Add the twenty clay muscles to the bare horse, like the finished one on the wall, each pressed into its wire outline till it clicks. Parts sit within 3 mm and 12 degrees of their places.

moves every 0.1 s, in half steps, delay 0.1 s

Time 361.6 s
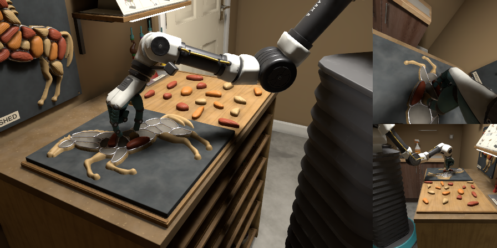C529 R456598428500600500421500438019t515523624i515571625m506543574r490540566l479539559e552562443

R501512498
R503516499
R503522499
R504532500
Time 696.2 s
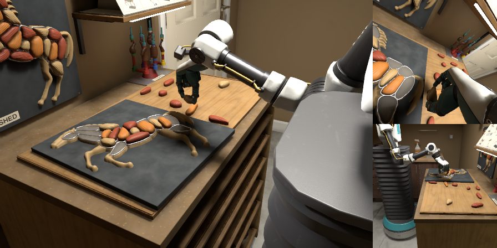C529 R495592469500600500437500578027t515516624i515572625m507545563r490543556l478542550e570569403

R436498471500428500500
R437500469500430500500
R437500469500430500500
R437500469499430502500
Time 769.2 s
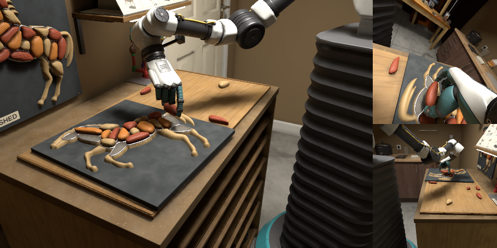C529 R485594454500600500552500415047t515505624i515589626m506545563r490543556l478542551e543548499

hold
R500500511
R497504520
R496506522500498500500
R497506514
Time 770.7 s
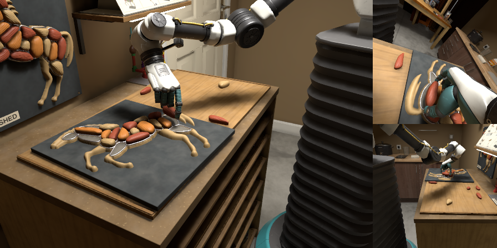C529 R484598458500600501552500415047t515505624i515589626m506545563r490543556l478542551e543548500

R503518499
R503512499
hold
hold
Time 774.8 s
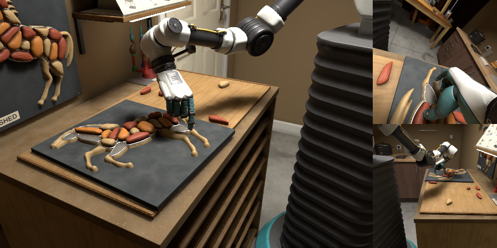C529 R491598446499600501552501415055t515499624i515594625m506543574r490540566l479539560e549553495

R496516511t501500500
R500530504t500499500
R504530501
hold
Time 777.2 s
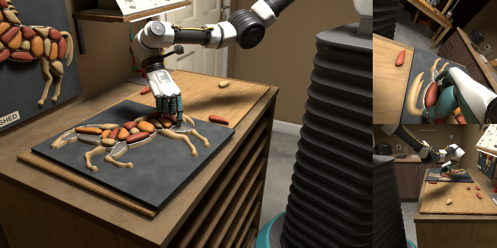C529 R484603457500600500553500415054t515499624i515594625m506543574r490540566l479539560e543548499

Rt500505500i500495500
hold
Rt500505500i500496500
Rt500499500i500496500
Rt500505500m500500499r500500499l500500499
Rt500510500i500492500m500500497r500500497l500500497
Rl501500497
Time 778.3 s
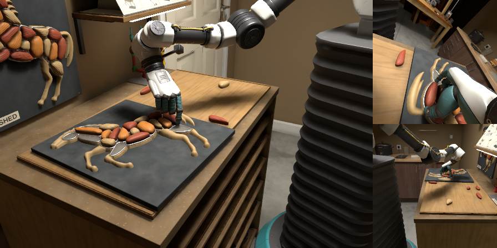C529 R484602457500600500553500415047t515504624i515588625m506544570r490540562l479540555e543548499

R504462501m500500497r500500497l500500498
R506456502t500508500i500493500m500500497r500501498
R503462499t500495500i499506500m500500506r500500506l500499505
Rt500493500m500499507
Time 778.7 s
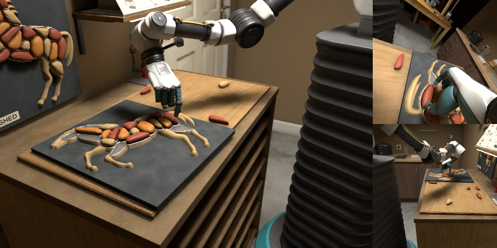C529 R484596457500600500553500415030t515515624i515578625m506544566r491540559l479540553e543548501

Rm500500506
Rm500501503l500500502
Rt500498500i500502500
R515494501500498500500t500490500i500510500m500500501
R530490505500494500500
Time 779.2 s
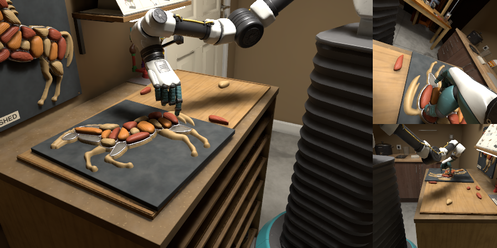C529 R484595457500600500553500415043t515507624i515586625m506544574r491540565l479539559e543548501

R558488512500488500500
R583486517500480500500
R602490518500476500500
R606494520500476500500
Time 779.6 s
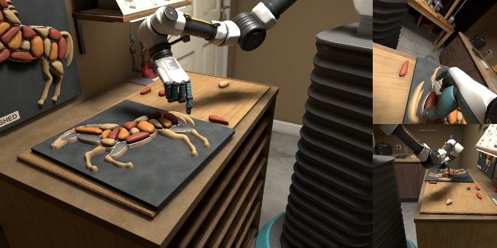C529 R492594459500600500559500419056t515498624i515595625m506543574r491540565l479539559e547553508

R600508517501478498500
R592524516501478498500
R580534514499480497500
R567534511499484497500
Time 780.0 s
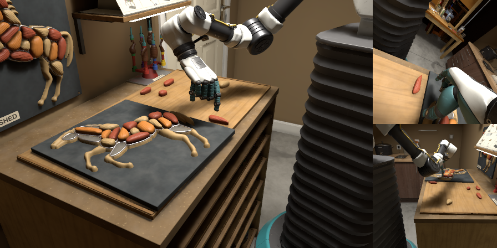C529 R511595463499600500570501429056t515498624i515595625m506543574r491540565l479539559e557559520

R545526507501490498500
R526520504
R513512501500498500500
hold
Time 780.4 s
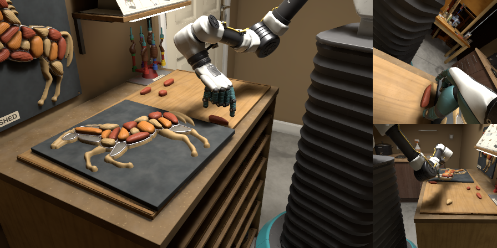C529 R521601465500600500576500435056t515498624i515595625m506543574r491540565l479539559e563563523

hold
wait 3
R501498498
hold
hold
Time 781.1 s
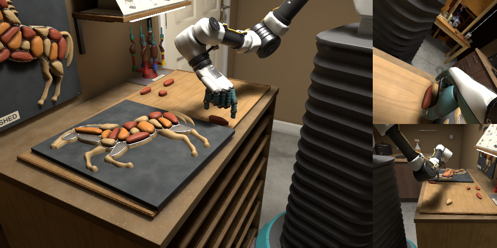C529 R521602465500600500576500435056t515498624i515595625m506543574r491540565l479539559e563563523

hold
R500506500
R500516500
R501526498
R503528499
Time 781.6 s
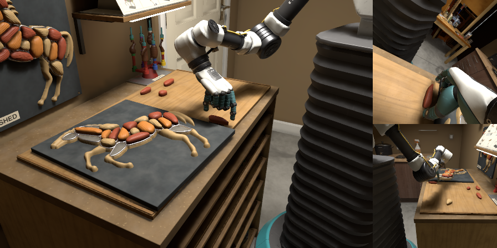C529 R521604465500600500576500435056t515498624i515595625m506543574r491540565l479539559e564563523

R503522499
R503514499
hold
R500500500
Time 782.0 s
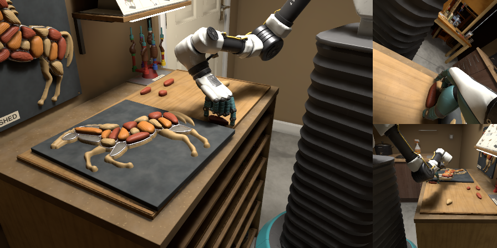C529 R521609465500600500576500435056t515498624i515595625m506543574r491540565l479539559e565565521

hold
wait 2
Rt500510500i500490500
Rt500505501i500496501m500500499
Rt500504500i500497500m500501500
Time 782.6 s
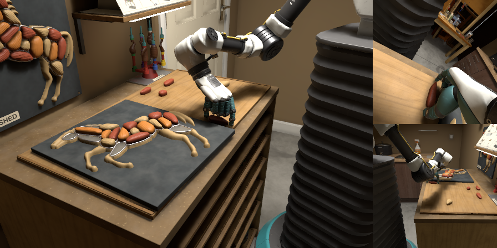C529 R521609465500600500576500435049t515503625i515590626m506543574r491540565l479539559e565565521

hold
Rt500505500i501494500m500500499r500501499l500500499
Rt500507500i501493500m500500497r500500497l501500497
R503490499
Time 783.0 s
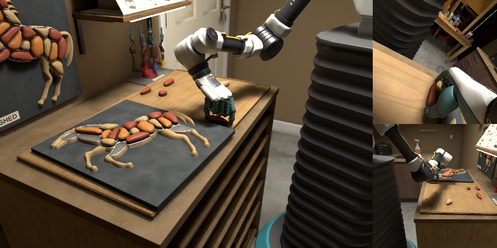C529 R521609465500600500576500435047t515505625i515589626m506544574r491540565l479539559e565565521

R503480499t500507500i500494500m500500497r500500497l501500497
R503464499t501507500i500493500m500500497r500500497l500500498
R503448499m500500497l500500498
R503442499m500500497r499500497l500501498
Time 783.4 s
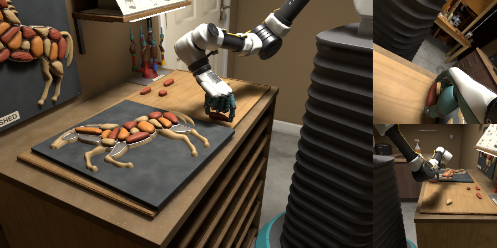C529 R521605465500600500576500435046t515505625i515588625m506544569r491540561l479539555e565564522

R503446499
R503458499m500500497r500501498l500501498
R501470498
R501482498
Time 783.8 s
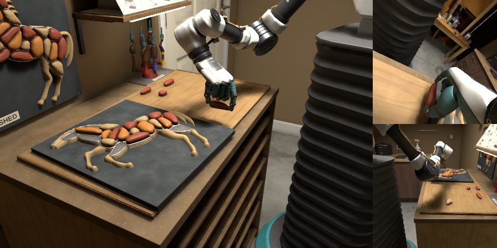C529 R521596465500600500576500435046t516505624i515588625m506544566r490540558l479540553e561561525

Rm500500499r499502499l500501499
R503494499
hold
hold
hold
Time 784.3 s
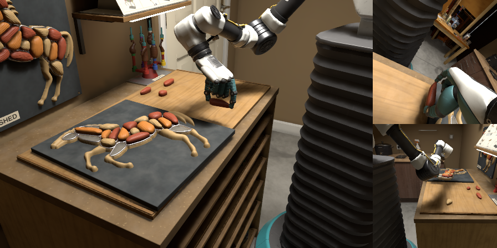C529 R521594465500600500576500435046t516505624i515588625m506544565r490542557l478541552e561560525

B504503496
B510507489
B519513479
B527518471
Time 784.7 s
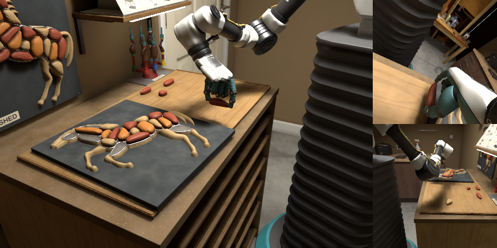C529 R520594465500600499575500433046t516505624i515588625m506544565r490542557l478541552e561560524

B534522464
B540526458
B545529451
B548531448
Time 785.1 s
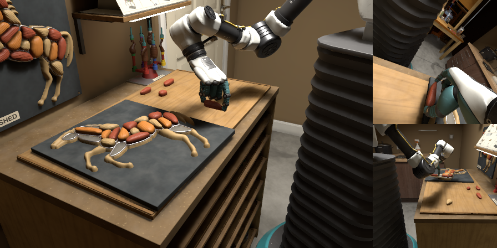C529 R515594460500600500567500426046t516505624i515588625m506544565r490542557l478541552e562561516

B552533444
B552534444
B553534443
B552533445
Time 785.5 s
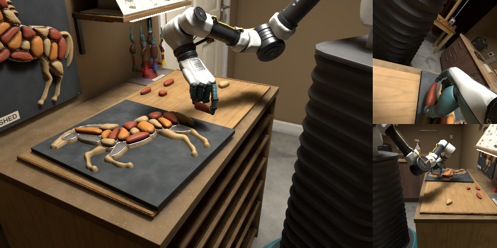C529 R507594456500600500555500416046t516505624i515588625m506544565r490542557l478541552e562560505

B549530448
B544528452
B540526457
B533522464
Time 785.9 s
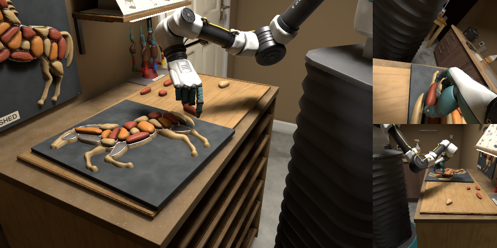C529 R498594453500600500542500409046t516505624i515588625m506544565r490542557l478541552e560560493

B526517471
B519513479
B512508487
hold
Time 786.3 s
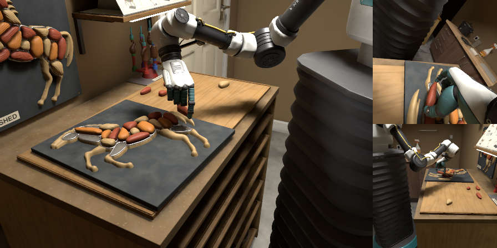C529 R494594452500600500535500406046t516505624i515588625m506544565r490542557l478541552e559560487

hold
hold
Rt499507500
hold
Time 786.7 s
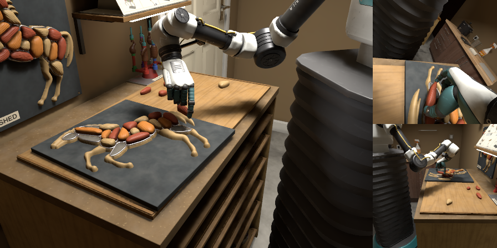C529 R494594453500600500534500406046t516505624i515588625m506544565r490542557l478541552e559560486

hold
hold
hold
hold
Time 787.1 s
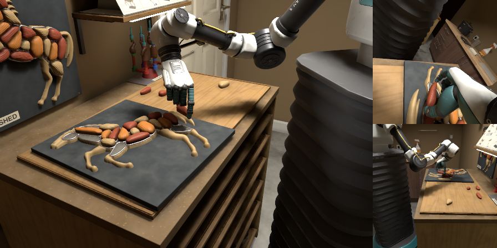C529 R494594452500600500534500406046t515505624i515588625m506544565r490542557l478541552e558560486

hold
hold
R493496495500508500500
R484496492500518500500
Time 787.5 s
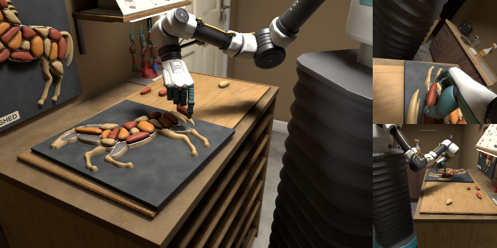C529 R494594452500600500534500406046t515505624i515588625m506544565r490542557l478541552e558560486

R470494488502532501500
R460492487502544501500t501507500
R448492484500556500500
R439492481500566500500
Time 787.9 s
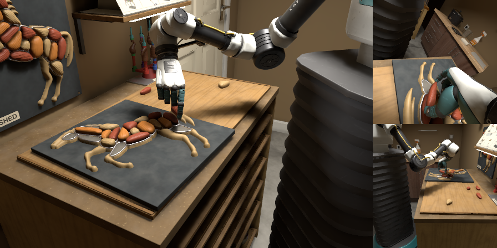C529 R488594451500600500512500401046t515505624i515588625m506544565r490542557l478541552e558561485

R435492479499570502500
R434492477499570502500
R436494477499570502500
R435494479502572501500
